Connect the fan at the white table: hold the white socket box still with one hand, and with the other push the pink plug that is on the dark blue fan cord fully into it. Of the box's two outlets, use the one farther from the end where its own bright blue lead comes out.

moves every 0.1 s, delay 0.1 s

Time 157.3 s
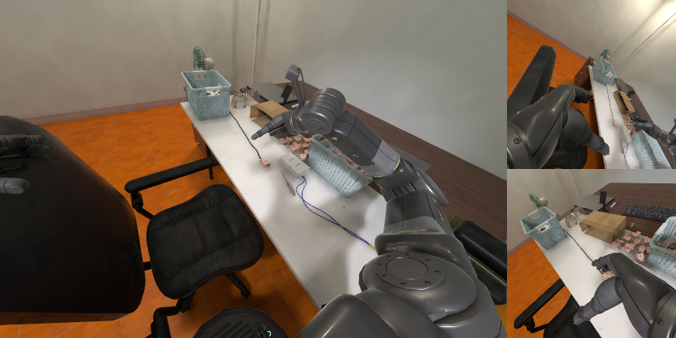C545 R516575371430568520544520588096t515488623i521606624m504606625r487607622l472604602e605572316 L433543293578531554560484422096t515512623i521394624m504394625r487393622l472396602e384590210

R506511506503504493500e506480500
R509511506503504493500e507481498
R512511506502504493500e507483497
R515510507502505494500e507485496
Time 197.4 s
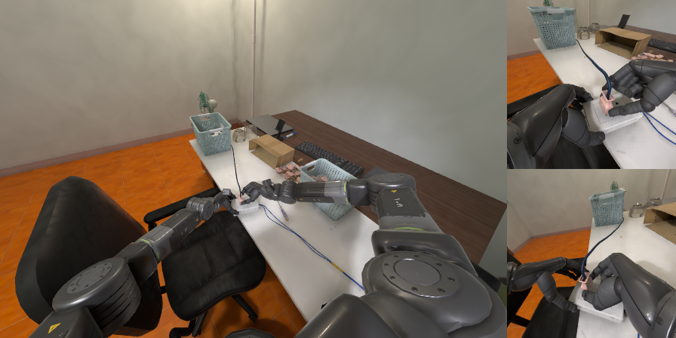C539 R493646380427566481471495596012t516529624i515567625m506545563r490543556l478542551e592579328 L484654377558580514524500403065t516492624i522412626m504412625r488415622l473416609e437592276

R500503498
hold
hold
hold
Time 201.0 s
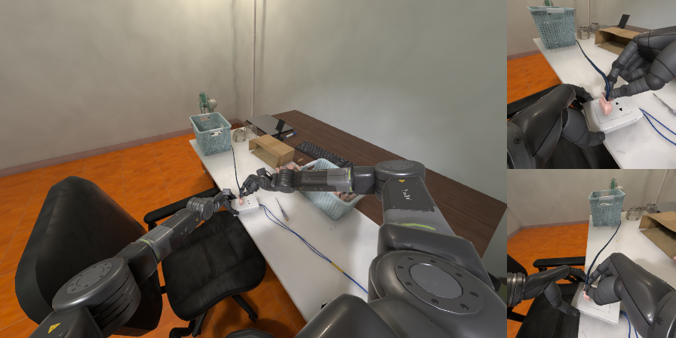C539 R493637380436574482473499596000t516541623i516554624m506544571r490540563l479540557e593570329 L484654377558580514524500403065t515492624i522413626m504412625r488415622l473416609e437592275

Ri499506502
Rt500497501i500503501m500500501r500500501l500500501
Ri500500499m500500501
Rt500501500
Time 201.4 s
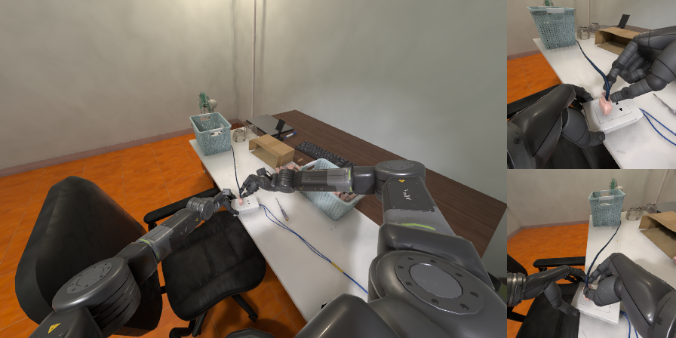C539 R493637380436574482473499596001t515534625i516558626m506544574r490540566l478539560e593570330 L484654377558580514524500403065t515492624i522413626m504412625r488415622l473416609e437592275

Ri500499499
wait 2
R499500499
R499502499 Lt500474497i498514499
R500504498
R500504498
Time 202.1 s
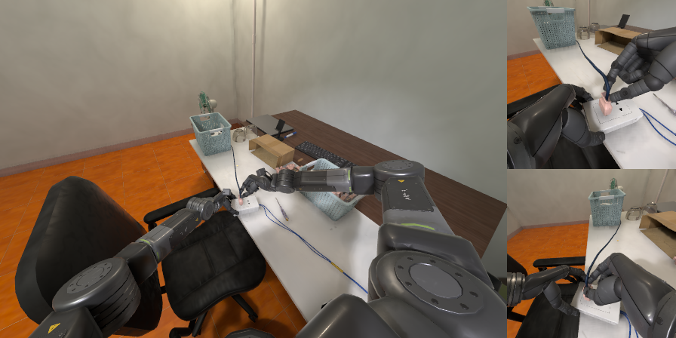C539 R492637380435574482473499596001t515535625i516558625m506544574r490540566l478539560e593571330 L484654377558580514524500403065t516492624i521413625m504412625r488415622l473416609e437592275

R500505498
R500507497
R500508497
R500510497i499500501
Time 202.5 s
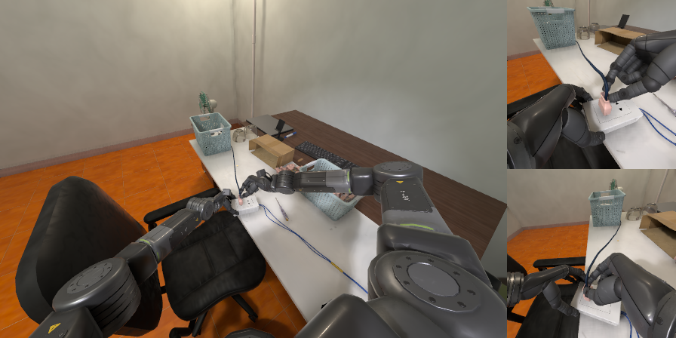C539 R492638380435574483473498596000t516536624i516558625m506544574r490540566l478539560e592572330 L484654377558580514524500403065t516492624i521412625m504412625r488415622l473416609e437592276

R501511496
R501512496
R500512496
hold
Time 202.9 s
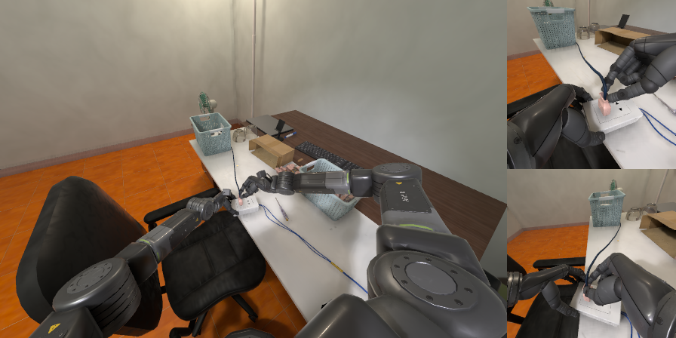C539 R492639381434573483473498596000t516536624i516558626m506544574r490540566l478539560e592573330 L484654377558580514524500403065t516492624i521412625m504412625r488415622l473416609e437592276

R501512495
Rt498499500
Ri499499499
Rt497499500
hold
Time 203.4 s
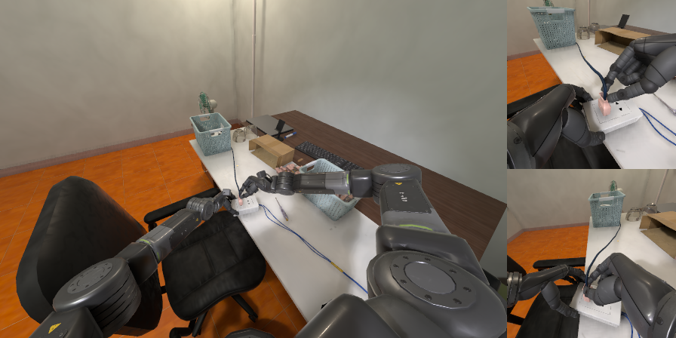C539 R492639381434573483473497596000t516536624i516558626m506544574r490540566l478539560e592573330 L484654377558580514524500403065t516492624i521412625m504412625r488415622l473416609e437592276

R501511495499500498500
R501511494500500498500
R501511494501500499500t497499500
R502512494502500499500
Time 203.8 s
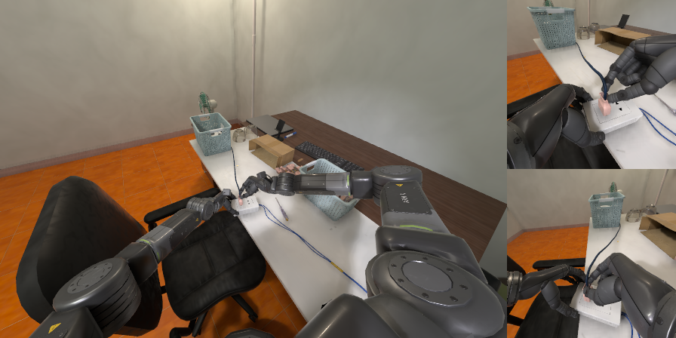C539 R492639381434573485473495596000t516536624i516559626m506544574r490540566l478539560e593575329 L484654377558580514524500403065t516492624i521412625m504412625r488415622l473416609e437592276

R502511494502500499500
R502511494502500499500t496499500i499497499
R501511495502500499500i500496499
R501511495502500499500i500495499
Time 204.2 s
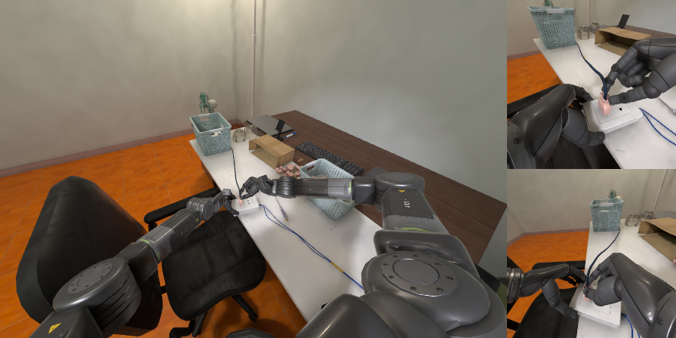C539 R492639380432573489473489596003t514534625i515561626m506544574r490540566l478539560e595578326 L484654377558580514524500403065t516492624i521412625m504412625r488415622l473416609e437592276

R502511495502500499500
R502511495502500499500i500494499e502513493
Rt499502499i500493498e501512494
R501511495500500498500t500502499
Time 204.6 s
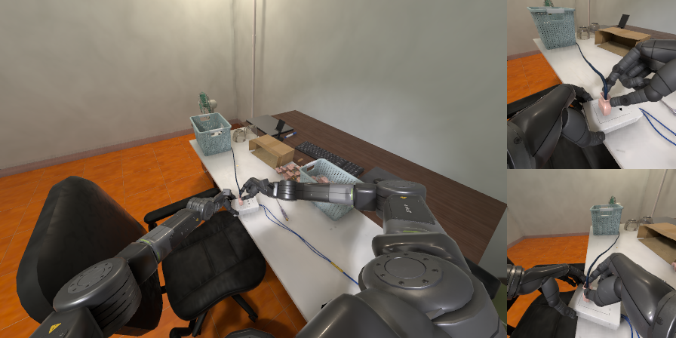C539 R493639380431572493473484595003t513534624i515561626m506544574r490540566l478539560e596583324 L484654377558580514524500403065t516492624i521412625m504412625r488415622l473416609e437592276

R501512496i501492498
Rt501502500
Rt501501500
Rt502505499m500500498r500500498l501500499
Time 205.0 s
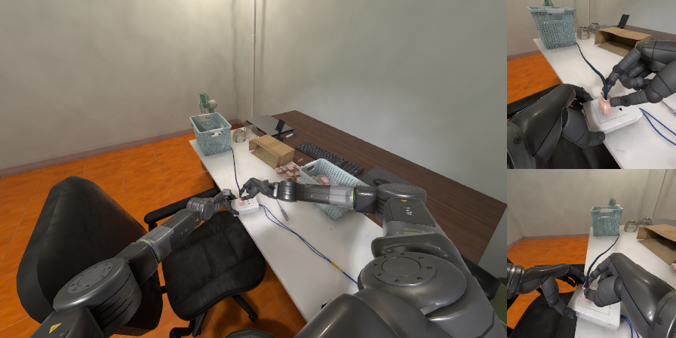C539 R493639380431572493473483595003t514534624i516561626m506544574r490540566l479539560e596584323 L484654377558580514524500403065t516492624i521412625m504412625r488415622l473416609e437592276

Rm500500497r500500497l501500497
Rm500500497
R501510496m500500497r500500497
R500508497t500503499i500493498r500501498l500501498e499503500
R500504498e499501500
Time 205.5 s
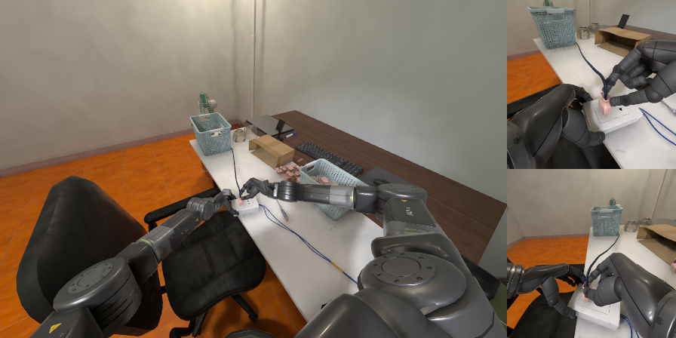C539 R493639380432573493473483595002t515535624i516561626m506544570r490540562l479539556e596584323 L484654377558580514524500403065t516492624i521412625m504412625r488415622l473416609e437592276

R500500499e500498501
R500496500498500498500e500495502
R501492499497500499500t500501500i500499499m500499504r500498503l500498503e501489504
R502491498496500499500e502486504
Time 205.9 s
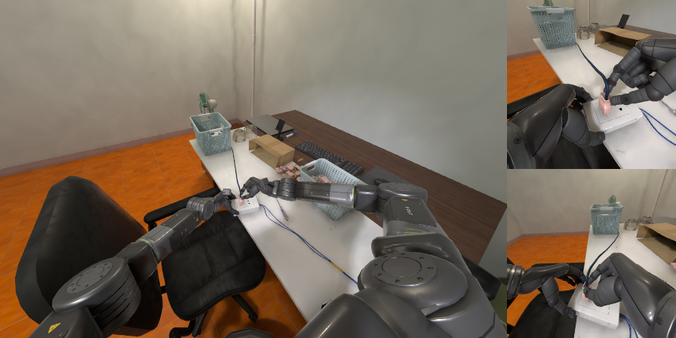C539 R493638380433574491473487595000t515537624i516558625m506543570r490540562l479540556e596582323 L484654377558580514523500403065t516492624i521413625m504413625r488415622l473416609e437592276

R502494496496500499500t500499501r500499503 Lt499475497i500514500
Ri500499500m500501502l500500501
Rr500501501l500501501
Rr500501501 Lt499474497
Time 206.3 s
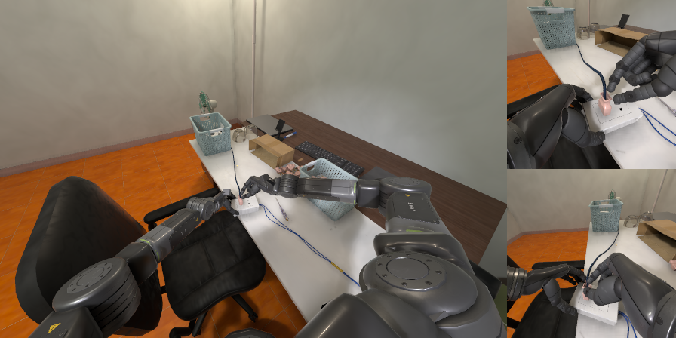C539 R494637379434574488473491596000t515536625i516558625m507543574r490539565l478538559e597579324 L484654377558580514524500403065t516492624i521413626m504412625r488415622l473416609e437592276

L500499499
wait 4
R500499498499500500500 Lt500472496i499516499m499509499
R500500496498500499500
R500501495497500499500
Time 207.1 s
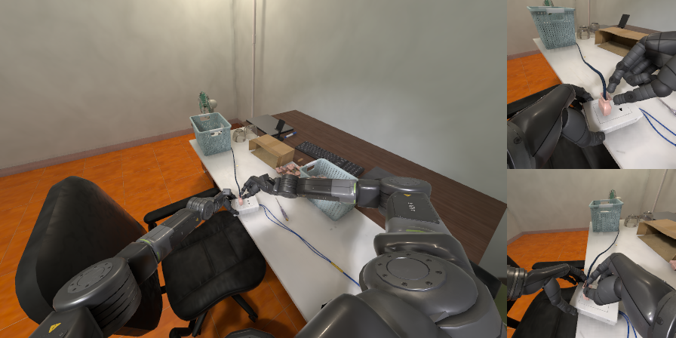C539 R494637379434574488473492596000t515536625i516558625m507544575r490540566l478539559e597579324 L484654377558580514524500403065t515492624i521413626m504413625r488415622l473416609e437592276

R500502495496500499500
R500502496497500499500
R499502497
R498502498
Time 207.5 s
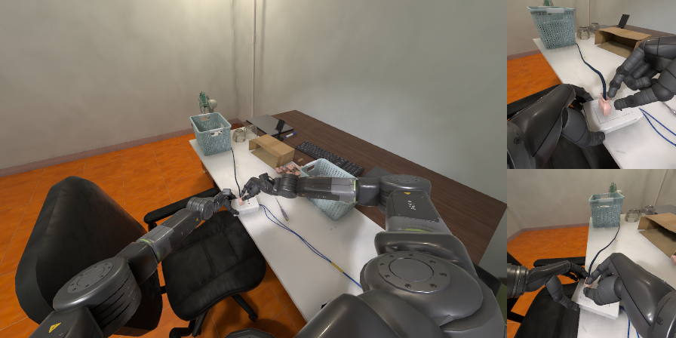C539 R494638377435574484473496596000t515536625i516558625m507544575r490540566l478539559e596578325 L484654377558580514524500403065t515492624i521413626m504413625r488415622l473416609e437592276

R499503498 Lt500473497i499515500m500508499
R499504497i500501501
R500505496 Lt500475497i499514500
R500506496i499502501
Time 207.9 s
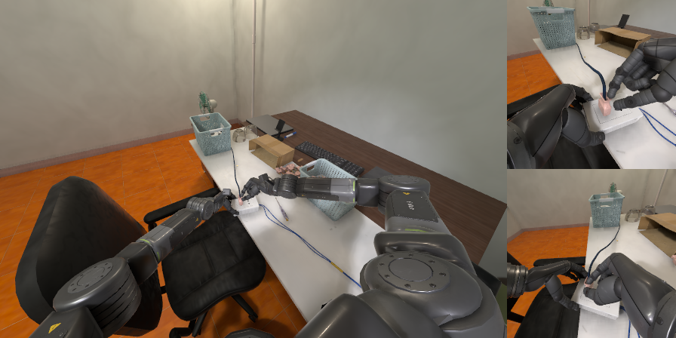C539 R494638377434574485473495596000t515536625i516557626m507544575r490540566l478539559e596578325 L484654377558580514524500403065t515492625i521412626m504412625r488415622l473416609e437592276

R500507496 Lt500470496i500517499m500509499r501504499
R499508495 Lt500469495
Ri499503500 Lm500510498
R500509494 Lt500470495r501505500
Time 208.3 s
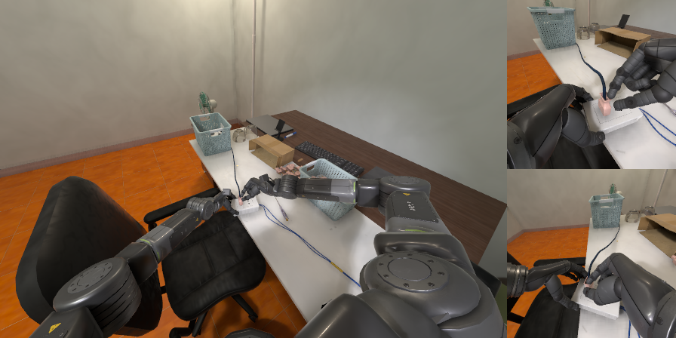C539 R494638377434574485473495596000t515536625i516557626m507544575r490540566l478539559e596579325 L484654377558580514524500403065t515492625i522412626m504412625r488415621l473416609e437592276

R500510494 Lt500471496i499517499
R500511494
Lt500473496i499516499m500509499r501504500
R500510495
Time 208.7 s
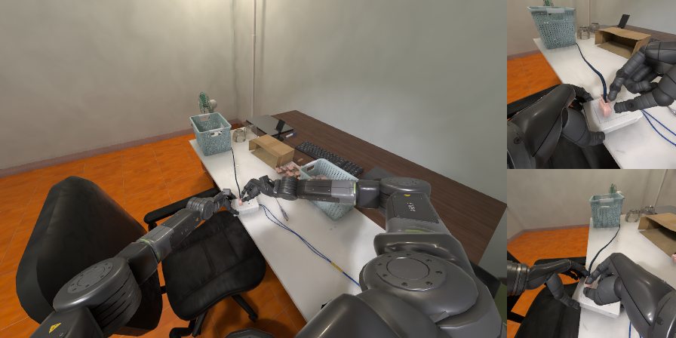C539 R494639376434573485473495596000t515536625i517555624m507544575r490540566l478539559e597579324 L484654377558580514524500403065t515492625i521412626m504412625r488415621l473416609e437592276

Ri498505502
hold
Ri498507502 Lt500474497i499515499
Ri498508502
hold
Ri498509503 Lt500475497
R499507497i497509503 Lm500508499
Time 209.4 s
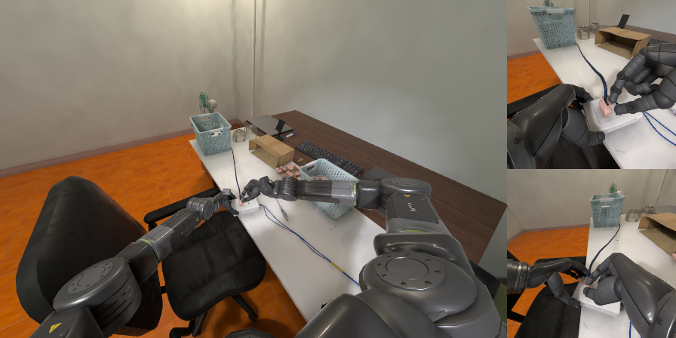C539 R494639376434573485473495596000t515536625i516555625m507544575r490540566l478539559e597579324 L484654377558580514524500403065t515492625i521412626m504412625r488415621l473416609e437592276

R499504497i497510503
R499500497i497510502 Lm500509499
R500494499500500498500 L499499499
R503491500501499496500i499502500 Lt500473496
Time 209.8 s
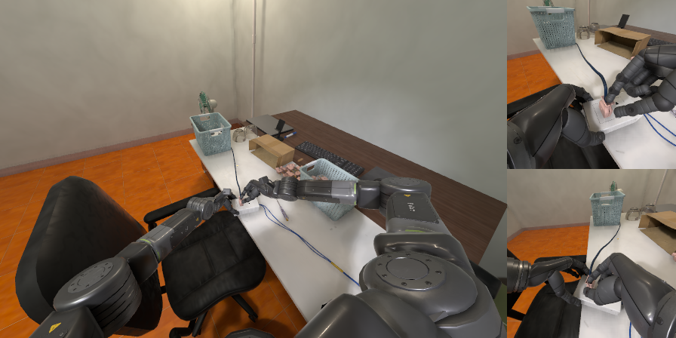C539 R494638375436575485473496596003t515535625i515564627m507544575r490540566l478539559e597579324 L484654377558580514523500403065t515492625i521413626m504412625r488415621l473416609e437592275

R505492501501498494500t500499499i499501499 Lt500472496i499516499
R503494503501497492500t500493500i500502499
R500496505502497490500t500488500i500507498
R496498506502497489500t500483500i500512499 Lt500473496
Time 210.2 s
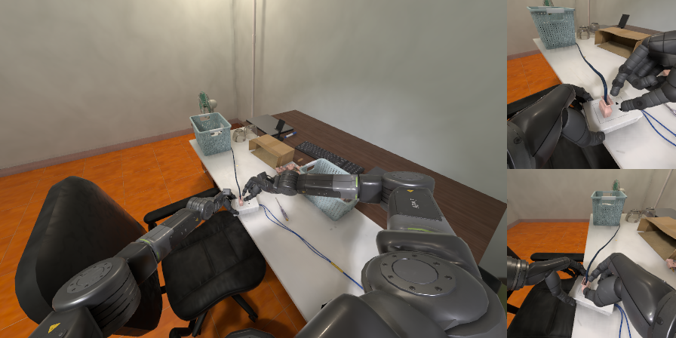C539 R496637377447583484468498595013t515528625i515568626m507544575r490540566l478539559e596575326 L484654377558580514524500403065t515492625i521413626m504412625r488415621l473416609e437592275

R495499507502497489500t500482500i500516499
R495499506502497491500t500481500i500517500
R496499504502498494500t500482500i500517500 Lt500474497i499515499
R498499501501499497500t500482500i500518500
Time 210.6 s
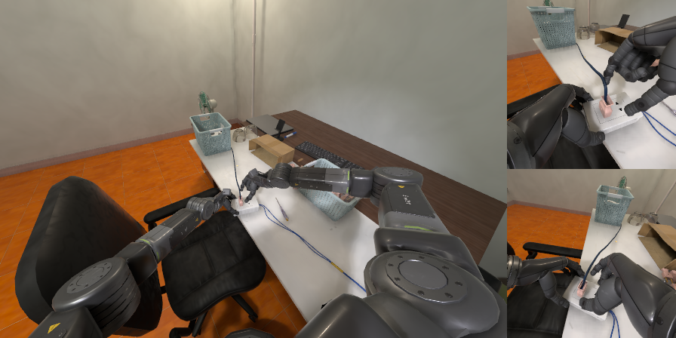C539 R495637380456589484465500594042t515508625i515586626m507544575r490540566l478539559e592575329 L484654377558580514524500403065t515492624i521413626m504412625r488415621l473416609e437592275

Rt500485500i500515500
Lt500475497i500514499m500508499
R500498499 Lt500474497
Rt500499500 Lt500473496i499515499m500509499
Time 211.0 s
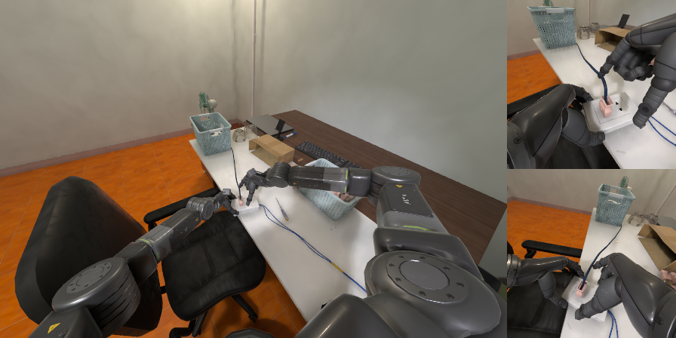C539 R495637380457589484465500594064t515493625i515601625m507544575r490540566l478539559e591575329 L484654377558580514524500403065t515492625i521413625m504412625r488415621l473416609e437592275

Rt500499500i501501500m499500504r500500501
Rt500498499i503502499m499502520r499499514l501498505
Rt500496499i505504499m498522542r498511540l501501526
Rt500496499i505504499m498555545r496544554l497524546
Rt500496499m499554530r498564541l492559540
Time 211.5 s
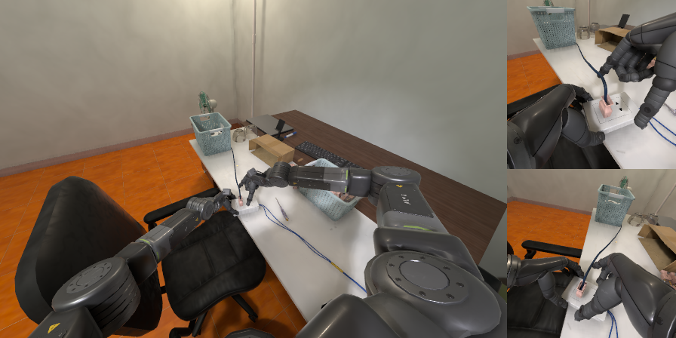C539 R495637380457589484465500594071t515490624i518601625m505552607r489542593l480536575e591575329 L484654377558580514524500403065t515492624i521412625m504412625r488415621l473416609e437592275

Ri502504499m500538509r499550518l492563518
Ri501503499m500518500r501530500l497540498
Ri501503499m500509499r500512498l500516493
hold
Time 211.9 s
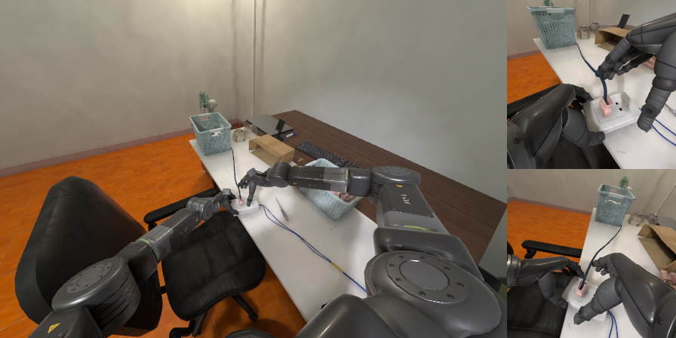C539 R495637380457589484465500594096t515487623i521605624m504603626r488602623l472598605e591575329 L484654377558580514524500403065t515492624i521412625m504412625r488415621l473416609e437592275

R499499499t500503501i500498501m500497500r500499499l499502499 Lt500475497i499514500m500508499
R500503499i500499500m500499500r500494500l499499501 Lt500476497
R500507499t500509503i500495502m500498501
R501514499t500503501i500497501m500498500r500498500l500501500 Lt500477497i500513499
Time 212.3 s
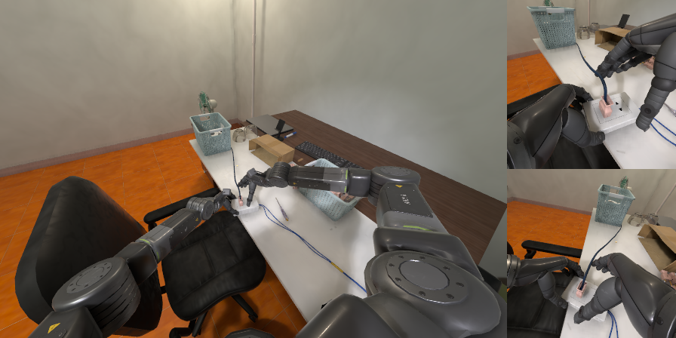C539 R495639380457589484465500594096t515491624i521604625m504604626r488601622l472600605e591576329 L484654377558580514524500403065t515492624i521412626m504412625r488415621l473416609e437592275

R501519499500500501500t500507502i500493502m500496500r500495500l500497501
R501522498t500499499i500499500m500500499r500501500l500501500
R501522499t500501500m500501500r500499500l500499500 Lt500483499i499510500m500506499r500502500
R500520499500501500500t500507501i500498500m500499500r500498500l500501500 Lt500494500i500503500m500502500r500501500
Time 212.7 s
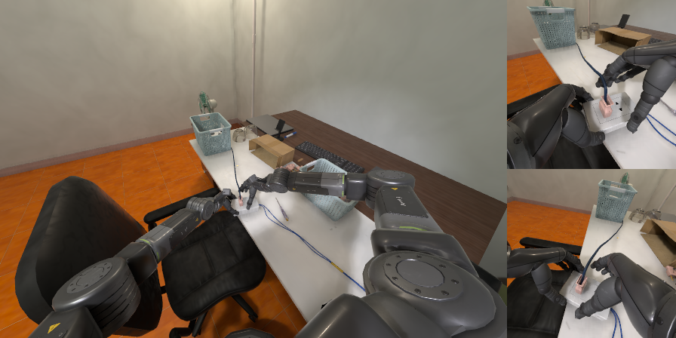C539 R495647380457589484464500593090t515495625i521599626m504602625r488600622l472597606e590580329 L484654377558580514524500403065t515492624i521413625m504412625r488415621l473416609e437592275

R500516499t500502500i500497500m500494500r500495500l500495502 Lt500501500i500499500m500499500r500499500
R500509499500500501500t500507500i500491500m500489500r500490500l500495502 Lt500501500i500499500m500499500r500498500l500498500
R500505498t500507499i500491499m500488500r500489500l500494502 Lt500501500i500498500m500498500r500498500l500497500
Rt500508499i500491499m500489500r500496500l500495502 Lt500502500i500498500m500497500r500497500l500497500
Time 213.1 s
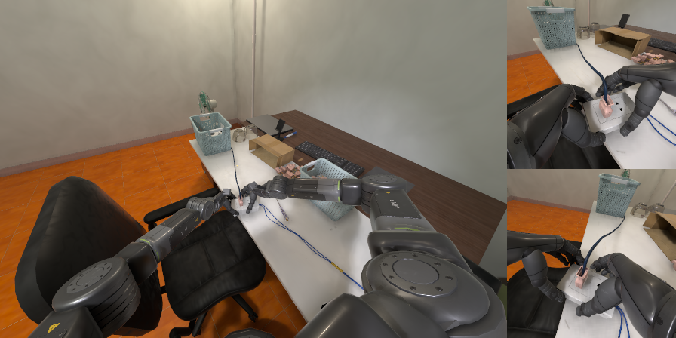C539 R495654380456588484465500594078t515501625i521593626m504595625r488592622l472592608e589582329 L484654377558580514524500403069t516494624i522411625m504411625r487414621l472415609e437592275

R500499499t500502500i499500500m500499500r500498500l500498501 Lt500507500i500494500m500494500r500493500l500494499
Rt500509500i500496501m500498500r500498500l500498500 Lt500512500i500489500m500490500r500489500l500488496
Rt501518500i500492501m500497500l501500500 Lt500510500i499492500m500493500r500490500
Rt501521498i500488499m500493499r500496500l500499500 Li499497500l500493497
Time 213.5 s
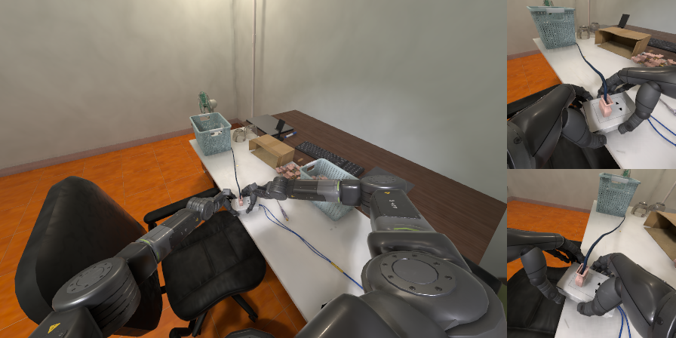C539 R495654380456588484465500594067t515507625i521590626m504589625r488587622l472589609e588582329 L484654377558580514524500403090t515505624i521400625m504402625r487403621l472403606e437592275

Ri500487499m500493499r500496500l500499500 Lt500501500
Rt500519498i500486499m500493499r500497500 Li500501500
Rt500520498m500493499
Rt500519499i500488500l500499500 Lt500499500
Rt500517499i500489500m500494500
R500495499t500516499m500495500
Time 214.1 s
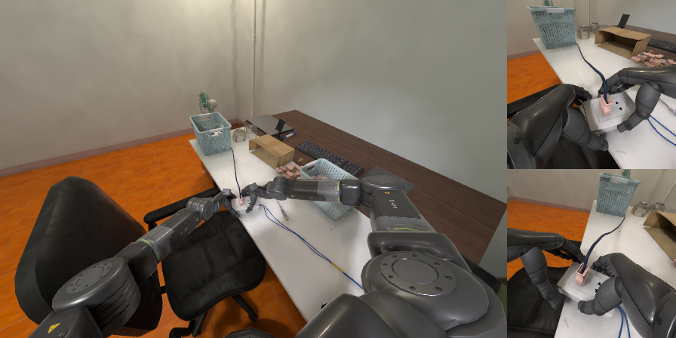C539 R495654380456588484465500594065t515508625i521588625m504587625r488586622l473587609e588582329 L484654377558580514524500403090t515506625i521401625m504401625r487401621l472401605e437592275

R502492499i500490500l500499500
R507485500500501500500t500515499
R511478501500502500500
R517470503500504500500
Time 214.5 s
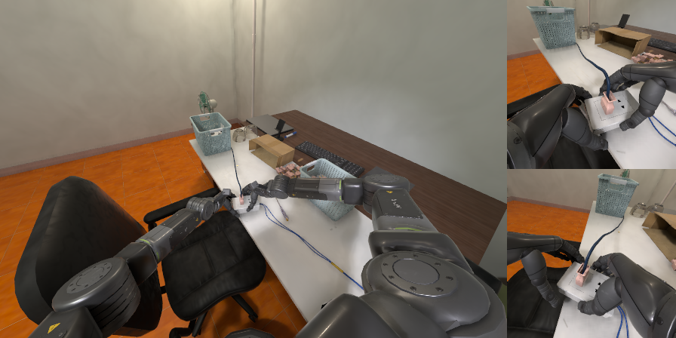C539 R497650381456588484466500594065t515507625i521589625m504587625r488586622l473586609e592579328 L484654377558580514524500403089t516505624i521401625m504401625r487401621l472401605e437592275

R521467503500506500500
R523469504500508500500
R524473505500511500500
R523482506500514500500 L499498499
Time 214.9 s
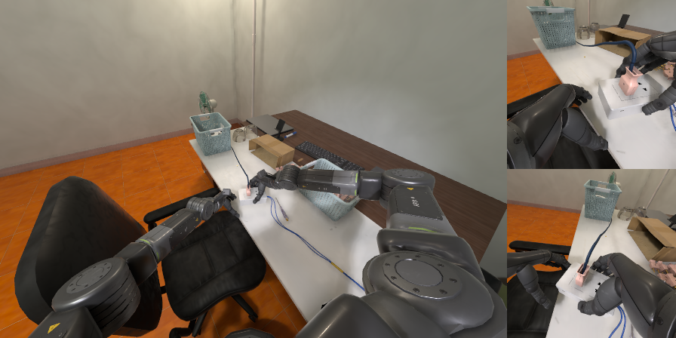C539 R507638383454588489476500597065t515507625i521588625m504587625r488586622l473586609e599572324 L484654377558580514524500403089t516505624i521401625m504401625r487401621l472401605e437592275

R521488507501516500500 L499497499500500501500
R520493508501517500500 L498493500500500502500
R519495508500518500500 L495489501499500504500
R519497508500519500500 L493485503499500506500
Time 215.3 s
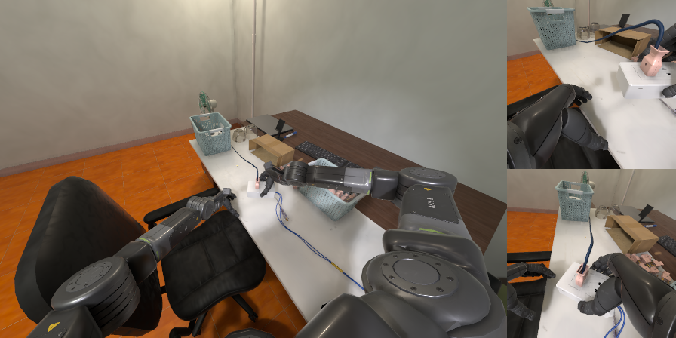C539 R516633388453588500500500600065t515507625i521588625m504587625r488586622l473586609e603570321 L483653377557581514524500403089t516505624i521401625m504401625r487401621l472401605e436590276

R518497508500519500500 L492481503499500507500
R519497508500520500500 L492479503498500508500
R519497508501519500500e499498501 L490478501498500508500
R518497507501519500500 L490477499498501509500
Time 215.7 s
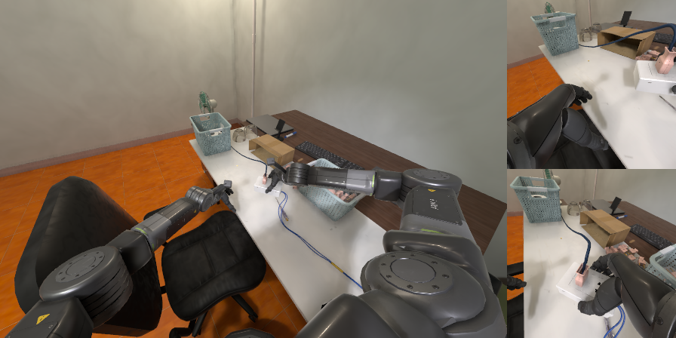C539 R524633392455588514529500596065t515507625i521588625m504587625r488586622l473586609e603570321 L480646379547587512524500403089t516505624i521401625m504401625r487401621l472401605e434583278

R519497508500519500500 L489475499498501510500e495483504
R518498507500519500500 L490475498498500509500e495487503
R518499508500518499500 L490476498498500509500e497486503
R517505507500516499500 L491478498498500509500
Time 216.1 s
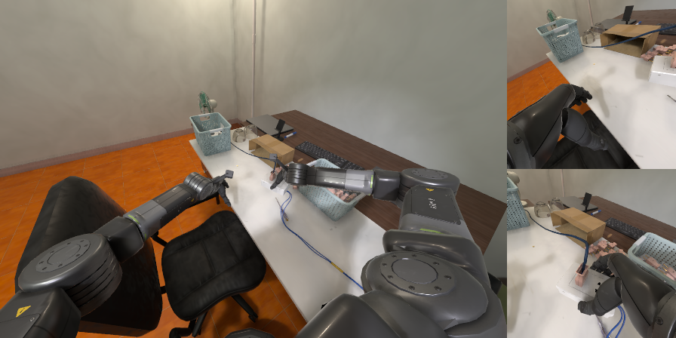C539 R533633397461588527557500582065t515507625i521588625m504587625r488586622l473586609e602571322 L474635379534594508523500403089t516505624i521401625m504401625r487401621l472401605e431576280

R516512506500513500500 L493481498498501508500
R516521505500510500500 L495486498498501505500
R515526504501507500500 L497491498499500503500
R512528502501505500500 L498495498
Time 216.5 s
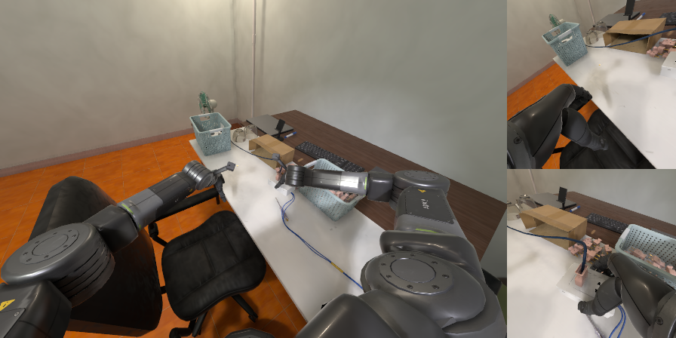C539 R540640400466588532569500573065t515507625i521588625m504587625r488586622l473586609e600575323 L471630379526596506523500403089t516505624i521401625m504401625r487401621l472401605e430571281

R511527501500504500500
R507522501500503500500
R504515500
R502508499
